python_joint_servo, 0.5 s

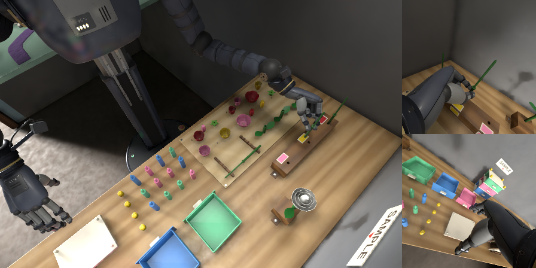R joints 43 82 -63 133 -142 59 -117, 430 -310 214, 0 0 -100, 100 0 0, 96, tips 15 -12 123, 21 106 124, 4 106 125, -13 107 122, -28 104 102. L joints 5 17 14 91 13 -35 65, 614 416 138, 72 -37 -59, -50 -86 -7, 0, tips 15 -39 125, 16 -57 126, 7 -44 67, -10 -41 60, -21 -40 54. Torso joints 820. Base. Camera 772 -32 742, -48 21 -85, 54 84 -10
right.servo_j([0.749, 1.430, -1.108, 2.318, -2.470, 1.027, -2.035])
right.gripper.move(0.096)
right.move_thumb(0.015, -0.012, 0.123)
right.move_index(0.021, 0.106, 0.124)
right.move_middle(0.004, 0.106, 0.125)
right.move_ring(-0.013, 0.107, 0.122)
right.move_little(-0.028, 0.104, 0.102)
left.servo_j([0.085, 0.294, 0.246, 1.588, 0.233, -0.617, 1.133])
left.gripper.move(0.000)
left.move_thumb(0.015, -0.039, 0.125)
left.move_index(0.016, -0.057, 0.126)
left.move_middle(0.007, -0.044, 0.067)
left.move_ring(-0.010, -0.041, 0.060)
left.move_little(-0.021, -0.040, 0.054)
torso.move(0.820)
base.move(0.000, 0.000, 0.000)

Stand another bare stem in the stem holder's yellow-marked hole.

left.servo_j([0.116, 0.280, 0.289, 1.471, 0.315, -0.482, 1.169])
left.move_thumb(0.016, -0.047, 0.123)
left.move_index(0.017, -0.049, 0.124)
left.move_middle(0.007, -0.044, 0.066)
left.move_little(-0.021, -0.040, 0.055)
